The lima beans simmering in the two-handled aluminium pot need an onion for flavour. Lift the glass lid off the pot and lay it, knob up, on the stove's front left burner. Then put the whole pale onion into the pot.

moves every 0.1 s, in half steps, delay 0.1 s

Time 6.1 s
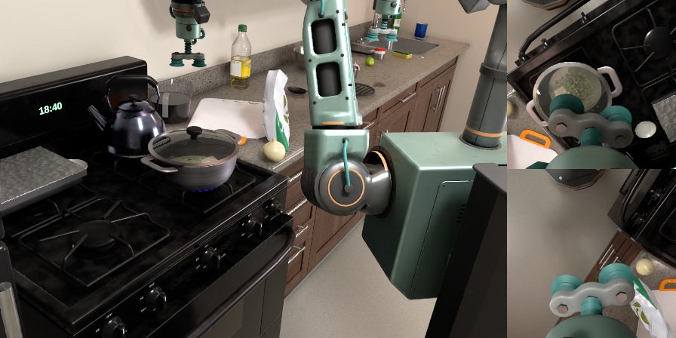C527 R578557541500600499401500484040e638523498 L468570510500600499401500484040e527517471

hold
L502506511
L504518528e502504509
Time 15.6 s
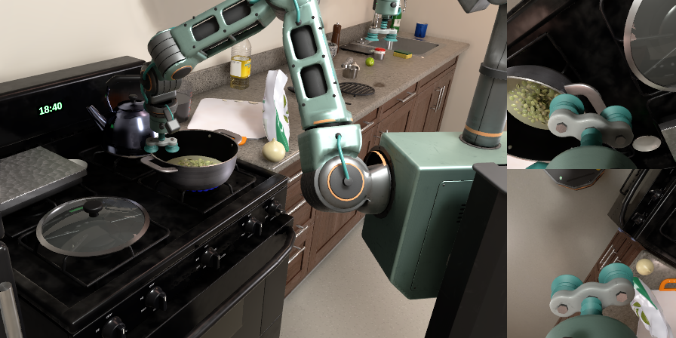C527 R578557541500600499401500484040e638523498 L458619510495597525401499483040e522525483

L582500579520500503500e563496512
L584498579520500503500e563498511
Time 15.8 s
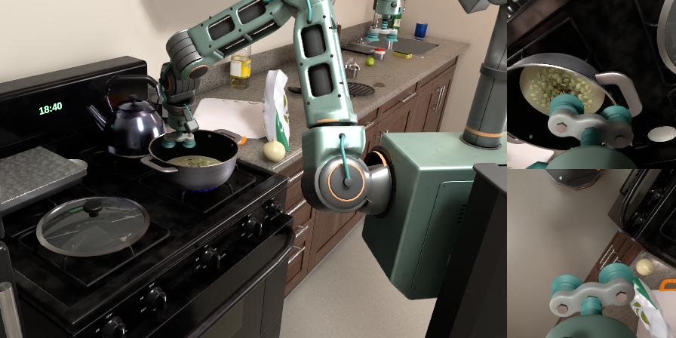C527 R578557541500600499401500484040e638523498 L467619518494595532401499483040e529524485

L584498579520500503500e562500508
L582498579520500503500e555498502
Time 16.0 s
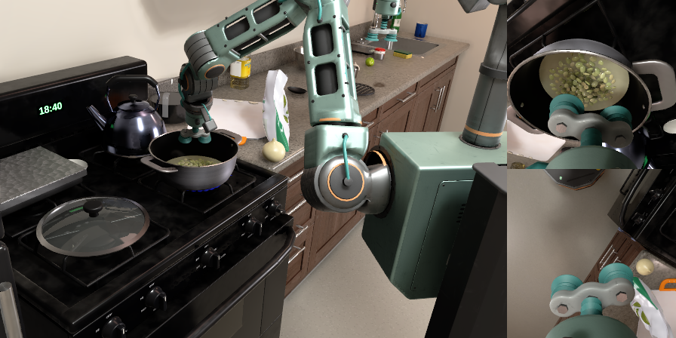C527 R578557541500600499401500484040e638523498 L476619526493592538401499483040e536524486

L583498577520502503500e557502503
L584498579520502503500e563510511
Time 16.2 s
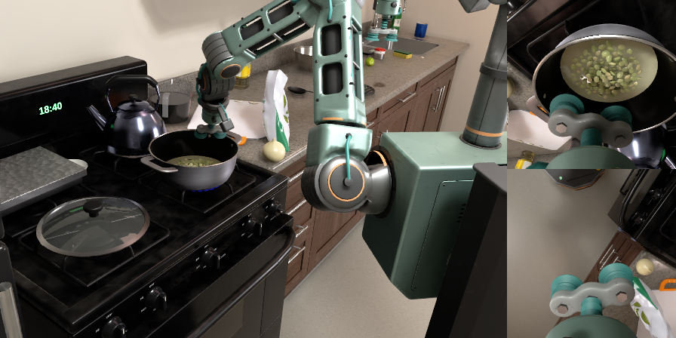C527 R578557541500600499401500484040e638523498 L484619534492589544401500483040e542524486

L584500579520500503500e556508505
L584500579520500503500e535498490
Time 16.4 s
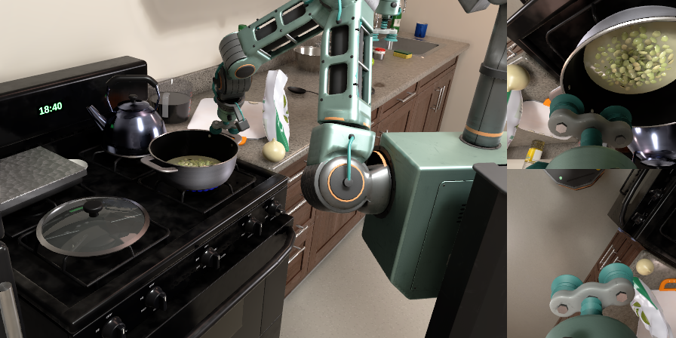C527 R578557541500600499401500484040e638523498 L493619543491586550401499483040e549525487

L583500577520500503500e517490481
L580502578520500503500e505492487
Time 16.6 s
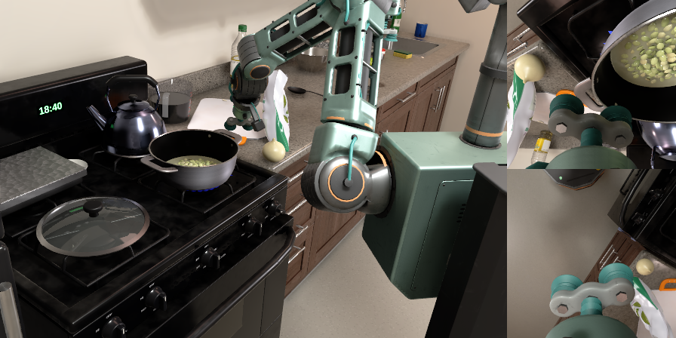C527 R579557541500600499401500484040e638523498 L502620551490582556401500483040e551525485

L578508580520500503500e496500501
L567526581518500502500e481512522
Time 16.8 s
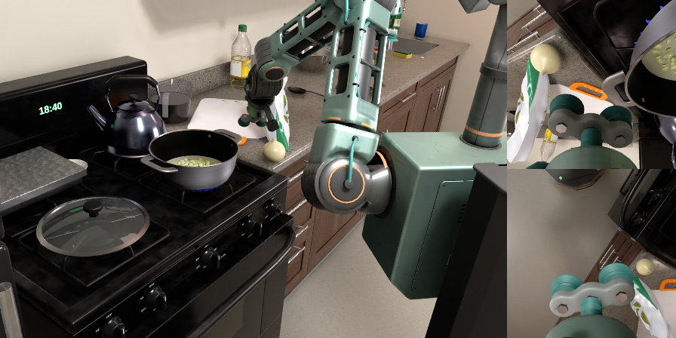C527 R578557541500600499401500484040e638523498 L511620559489578562401500483040e551524485

L556544585516500504500e463526543
L533564578510500502500e459542560
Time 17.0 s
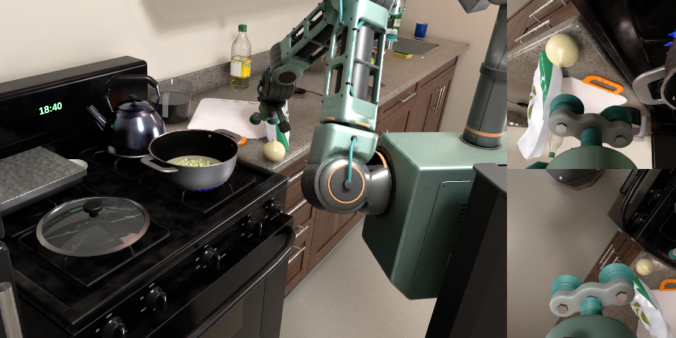C527 R579557541500600499401500484040e638523498 L518624568489574566401500483040e547527489

L516574565506500501500
L501568548
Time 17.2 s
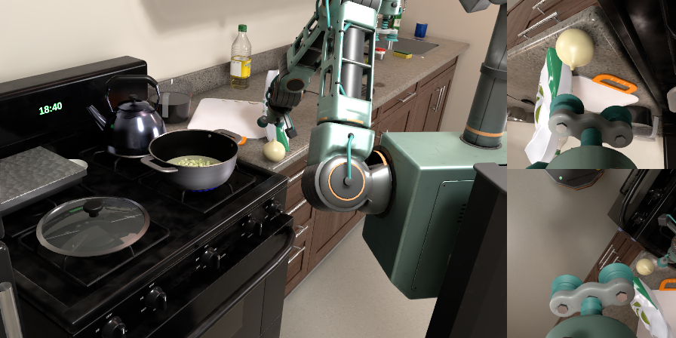C527 R579557541500600499401500484040e638523498 L521631576488572569401500483040e545532497

L497550530502500500500
L495526513
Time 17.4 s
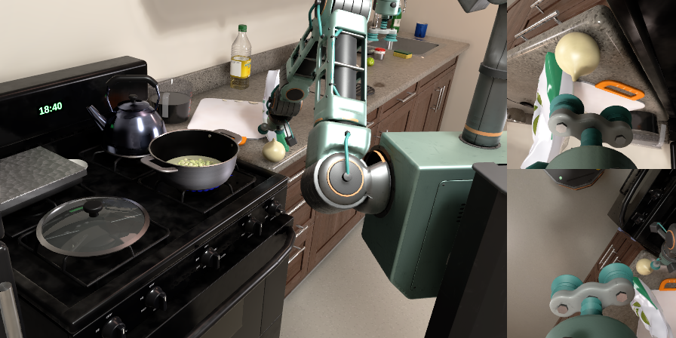C527 R578557541500600499401500484040e638523498 L521637580488571569401500483040e544537501

L498510501
hold
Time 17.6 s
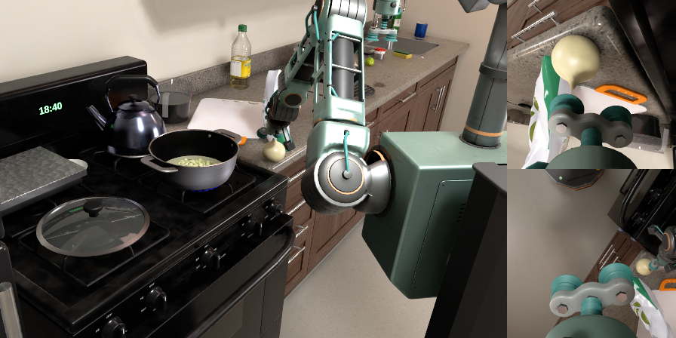C527 R578557541500600499401500484040e638523498 L521639582488571570401500483040e544538502

hold
L500520508500500500460
